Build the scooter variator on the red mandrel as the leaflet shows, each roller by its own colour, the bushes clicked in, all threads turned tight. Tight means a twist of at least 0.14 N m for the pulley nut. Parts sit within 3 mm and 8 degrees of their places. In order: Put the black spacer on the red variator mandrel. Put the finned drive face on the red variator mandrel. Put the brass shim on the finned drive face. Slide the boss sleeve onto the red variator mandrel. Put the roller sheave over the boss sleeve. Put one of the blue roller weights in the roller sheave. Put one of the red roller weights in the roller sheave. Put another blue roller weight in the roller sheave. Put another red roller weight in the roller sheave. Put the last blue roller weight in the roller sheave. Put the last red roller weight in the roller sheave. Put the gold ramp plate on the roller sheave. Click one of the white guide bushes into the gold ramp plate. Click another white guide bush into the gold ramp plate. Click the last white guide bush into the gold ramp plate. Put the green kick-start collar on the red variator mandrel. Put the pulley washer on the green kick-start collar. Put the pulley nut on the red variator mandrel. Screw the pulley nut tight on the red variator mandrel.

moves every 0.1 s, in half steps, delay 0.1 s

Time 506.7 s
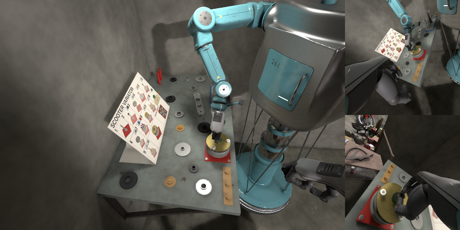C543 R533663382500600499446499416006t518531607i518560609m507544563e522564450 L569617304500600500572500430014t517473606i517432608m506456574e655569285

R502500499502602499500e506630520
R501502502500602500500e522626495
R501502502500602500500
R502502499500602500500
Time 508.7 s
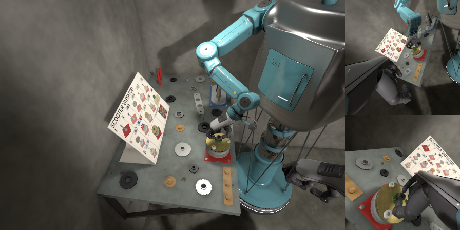C543 R533663383500600500401500486015t518525607i517567608m507543567e527590447 L569618303500600500572500430014t517473606i517432608m506456574e655569285

R499500498500396500500m500500506
R499500498499396498500e473446560
R499500498499398498500m500500503
R499498498499398498500e484436533
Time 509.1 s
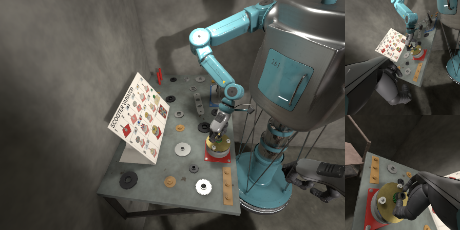C543 R533663382500600500437500422015t517526607i517568608m507543573e521579459 L569618303500600500572500430014t517473606i517432608m506456574e655569285

R500500496499396498500
R500500496499396498500
R500500496499398498500m500500501
R497496495497418499500
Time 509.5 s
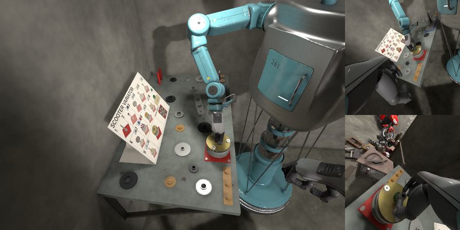C543 R534663382500600500508500400015t517526607i517568608m507544574e521563454 L569618303500600500572500430014t517473606i517432608m506456574e655570285

R497494495497446499500e519462442
R501498497500462500500e509492475
R501500502502468499500
R501502502502468499500
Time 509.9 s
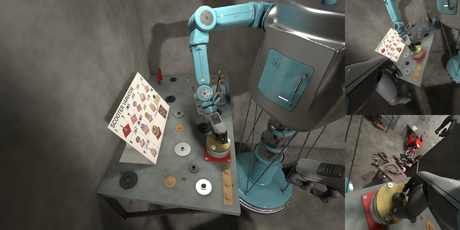C543 R533663382500600500540499409015t517526607i517568608m507543574e523558446 L569617303500600500572500430014t517473606i517432608m506456574e655569285

R502502499500468500500e504508486
R503500496500458500500e502520490
R503498496500432500500e502542486
R504498498500408500500e506560481
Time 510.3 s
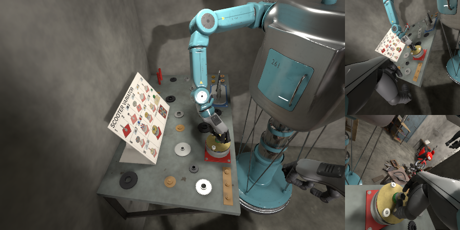C543 R534663381501600500569499428015t517526607i517568608m507543574e524563443 L569618303500600500572500430014t517473606i517432608m506456574e655569285

R503502501500398500500e515574472
R501502502501412502500e519570467
R499500503503452501500
hold
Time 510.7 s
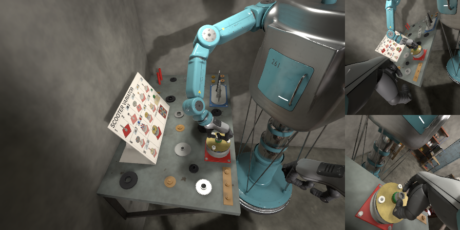C543 R534663381500600500597500478015t517526607i517568608m507543574e527575438 L569618303500600500572500430014t517473606i517432608m506456574e655569285

R499500503500498500500
hold
hold
R500500500500508500500t500505500i500495500
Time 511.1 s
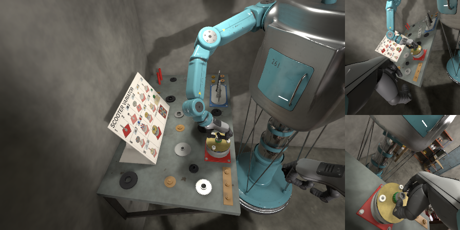C543 R534663381500600500598500479015t517526607i517568608m507543574e527575438 L569618303500600500572500430014t517473606i517432608m506456574e655569285

R500500500500516500500e491502521
R500500500500524500500i501495500
R500500500500530500500i501495500e485506535
R500500500500544500500t500497500i501495500e481506550
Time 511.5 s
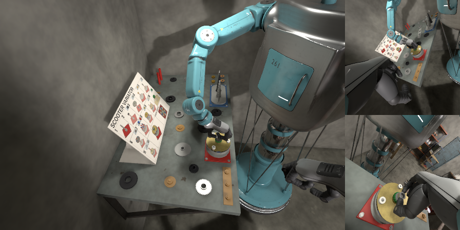C543 R534663381500600501593500463008t517530607i518562608m507543574e525576443 L569618303500600500572500430014t517473606i517432608m506456574e655569285

R500500500500560500500i500497500
R497500499500578500500t501502498i500498498m500500499
R496500500500592500500t501507497i501495496m500500497
R496500502500600500500t501509496i502493495
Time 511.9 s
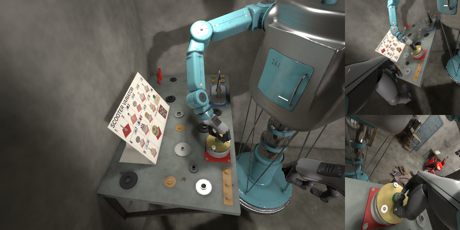C543 R534663381500600501561501421008t518529606i518561608m507544573e521570453 L569618303500600500572500430014t517473606i517432608m506456574e655569285

R498500501499596498500m500500497
R500500500497574499500t500508497i501490496m500500497
R500498500498548501500m500500497e513460468
R500500500501534502500m500500497e507484483
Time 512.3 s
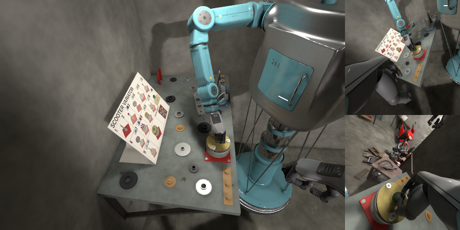C543 R533663382501600499511499401007t518530607i518561609m507544569e523558448 L569618303500600500572500430014t517473606i517432608m506456574e655569285

R500500500503530501500
R500500500502530499500i502490494m500500497
R500502500500532500500t500506496i502492495m500500497e502502495
R500500500500548500500t499503498i501494497m500500497e497514504
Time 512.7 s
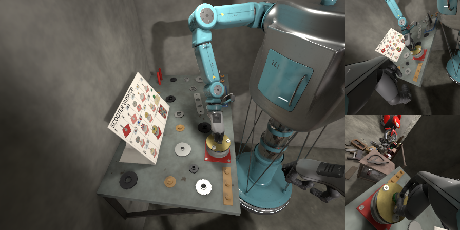C543 R533663382500600499488499401007t518530607i518561609m507544566e523556447 L569618303500600500572500430014t517473606i517432608m506456574e655570285

R500500500500576500500i501495497m500501497e490536516
R502500499500594500500i501493496e488572524
R502502499500600500500t500505497e493608529
R502500499500600500500t500506497i502492496e506628520
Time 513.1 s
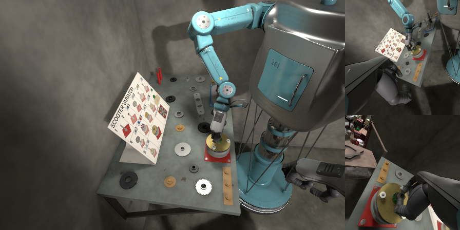C543 R533663382500600499433499426007t517530607i518561608m507545563e521570451 L569617303500600500572500430014t517473606i517432608m506456574e655569285

R501500502502600499500t500507496i502491495e521628500
R501502502501602497500i502490495
R503502501500602500500t500507496
R502502499498602501500e543552439
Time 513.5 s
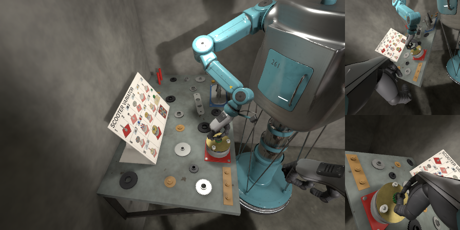C543 R533663383500600500401500490007t518531607i518561608m507545563e527591447 L569618303500600500572500430014t517473606i517432608m506456574e655570285

R502502499500600500500
R502502499500576500500
R502502499500536500500
hold
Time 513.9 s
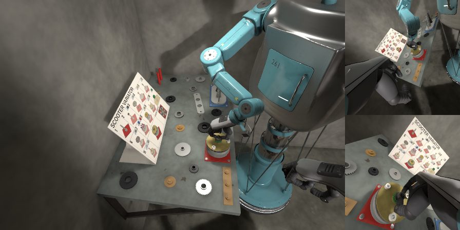C543 R534663383500600500409500541007t518531607i518561608m507545563e534598439 L569618303500600500572500430014t517473606i517432608m506456574e655569285

hold
Rt499504498i501493497
R500500500500496500500t500502499i501497499
R500500500500492500500t500499500i500499500
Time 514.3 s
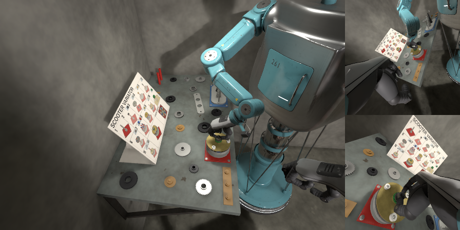C543 R534663383500600500408500540007t518531607i518561609m507545563e534598439 L569618303500600500572500430014t517473606i517432608m506456574e655569285

R499502498500488500500i500501500
R499500498500480500500t500498500i500502500
R497500499500464500500t500497500i500503500
R497500499498446501500t499496500i499504500e473470530
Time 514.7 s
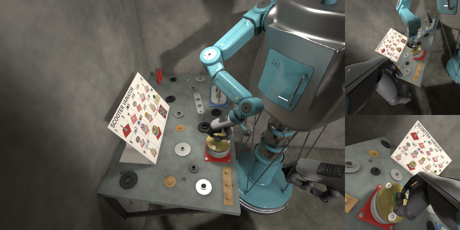C543 R534663383500600500403500525010t518528607i518563609m507545563e532596441 L569618303500600500572500430014t517473606i517432608m506456574e655569285

R497500499498422501500i499505499m500499505
R497500499500406500500t499499500i499503499m500500506
R497500499500398500500m500500506e463448562
R497500499499396498500m500500506
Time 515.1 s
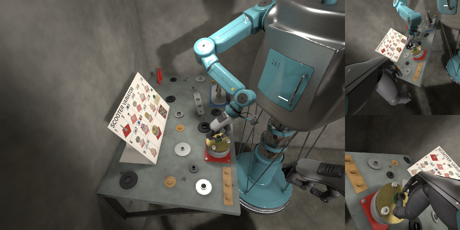C543 R533663382499600500407499462015t517526607i517568608m507544569e524587452 L569618303500600500572500430014t517473606i517432608m506456574e655569285

R499498498499396498500m499499505e473442560
R499500498500398500500
R501500497500396500500m500500502e486436525
R500500496499396498500
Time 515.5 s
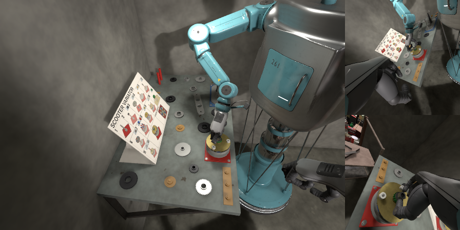C543 R533663382500600500459500409014t517526607i517568608m506543573e520575461 L569618303500600500572500430014t517473606i517432608m506456574e655569285

R500500496501396497500
R500498496499402498500
R497494495497428499500
R498496496499454498500e515474456 Le500498500
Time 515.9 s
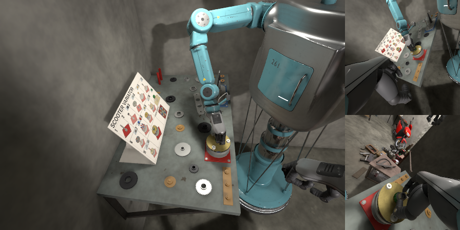C543 R533663381500600499524499403015t517526607i517568608m506544574e522559449 L569618303500600500572500430014t517473606i517432608m506456574e655569285

R500500500502466499500
R501502502502468499500e504506486
R501500497500468500500
R501500497500470500500
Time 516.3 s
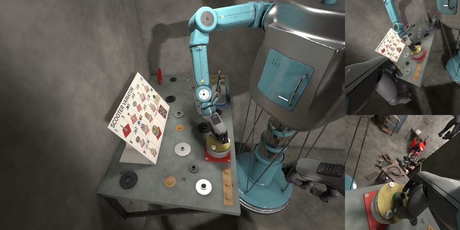C543 R533663382501600500547500412015t517526607i517568608m506544574e524559445 L569618303500600500572500430014t517473606i517432608m506456574e655569285

R502500499500454500500e502522490
R504498498500424500500e502544487
R502500499500404500500e508564480
R502500499500398500500e517574468
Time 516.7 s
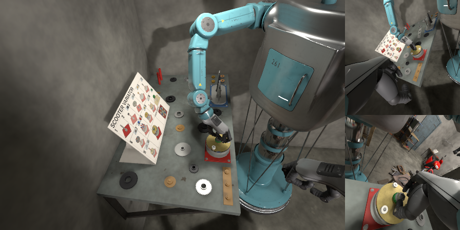C543 R534663381501600500584499445015t517526607i517568608m506544574e524567442 L569618303500600500572500430014t517473606i517432608m506456574e655569285

R501502502501420502500e518564470
R500500504501460502500
hold
hold
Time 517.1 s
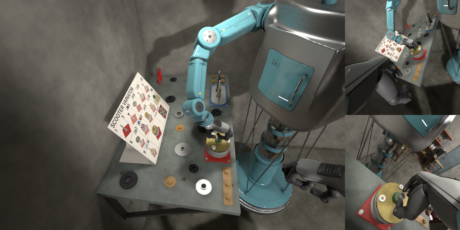C543 R534663381500600500598500479015t517526607i517568608m506544574e527575438 L569618303500600500572500430014t517473606i517432608m506456574e655569285

hold
R499500498502508499500t501505500i501495500
R500500500502516499500e493504517
R500500500500522500500i501495500
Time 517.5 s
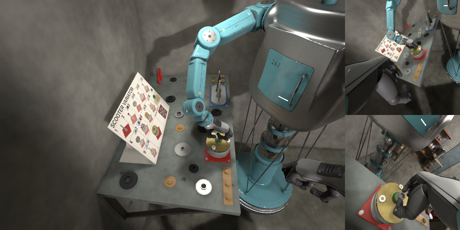C543 R534663381500600501596500473010t518529607i518564608m506544574e526576439 L569618303500600500572500430014t517473606i517432608m506456574e655569285

R500500500500530500500i500495500e486506537
R500502500500544500500t499497499i500495500e481506555
R498502501500560500500t500499499i500499499
R496500502498578501500t501503498i501497498m500500498
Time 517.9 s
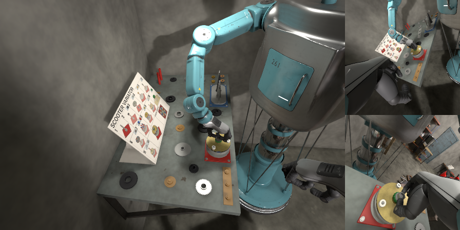C543 R534663381500600501583500445009t517528607i518561608m507544574e523576449 L569618303500600500572500430014t517473606i517432608m506456574e655569285

R496500500498594501500t501508497i501494496m500500497
R498500501499600498500t501508497i501493496m500500497
R501500502499596498500t501509497i502491496m500500497
R500498500499572498500m500500497
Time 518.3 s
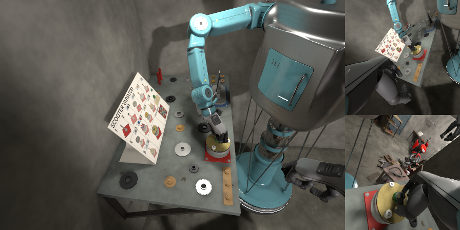C543 R533663382501600500530500404007t518530606i518561608m507544571e521562452 L569618303500600500572500430014t517473606i517432608m506456574e655569285

R500498500500548500500m500500497e513460468
R500500500500534500500m500500497
R501500502501532502500e505488488
R501500502503530501500t500508496i501491495m500500497
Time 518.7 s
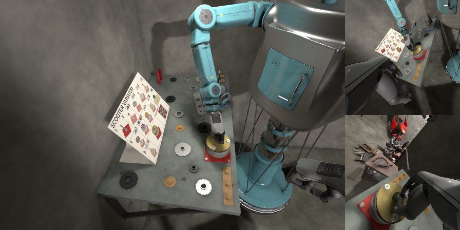C543 R533663382501600499499499400007t518531607i519561608m507544567e523557447 L569618303500600500572500430014t517473606i517432608m506456574e655569285

R501502502503530501500e502500495
R502500499500548500500m500500497e498514501
R502500499499576498500e490540519
R502500499500594500500e487572527
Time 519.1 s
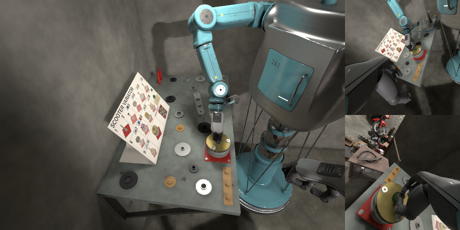C543 R533663382501600499463499407007t518531607i519561608m507544564e522560448 L569617303500600500572500430014t517473606i517432608m506456574e655569285

R502502499500600500500m500501499e493606529
R502502499500600500500e506628520
R502500499502600499500e522628500
R503502501502602499500
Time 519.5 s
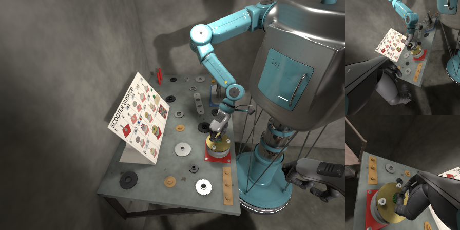C543 R533663383500600499411500455007t518531607i519561608m507545563e523584452 L569618303500600500572500430014t517473606i517432608m506456574e655569285

R503502501500602500500
R502502499500602500500e541552440
R502502499500602500500
R504500498500576500500
